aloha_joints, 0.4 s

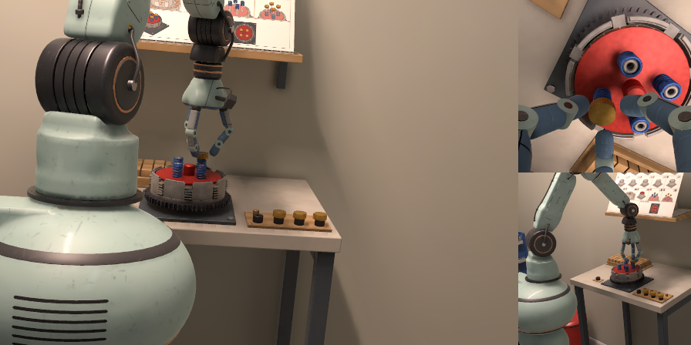R joints 24 21 115 3 40 -118, 394 -176 125, -1 0 -100, -3 100 0, 32, tips 0 -24 146, 21 12 146, -21 12 146. Torso joints 311. Base. Camera -1035 -135 431, 97 -11 -24, -9 -99 9
[0.419, 0.370, 2.010, 0.057, 0.690, -2.061, 0.23, 0.000, -0.024, 0.146, 0.021, 0.012, 0.146, -0.021, 0.012, 0.146, 0.311, 0.000, 0.000, 0.000]

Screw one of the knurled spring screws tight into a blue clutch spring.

[0.419, 0.388, 2.019, 0.060, 0.660, -2.908, 0.18, 0.000, -0.021, 0.146, 0.019, 0.011, 0.146, -0.019, 0.011, 0.147, 0.311, 0.000, 0.000, 0.000]
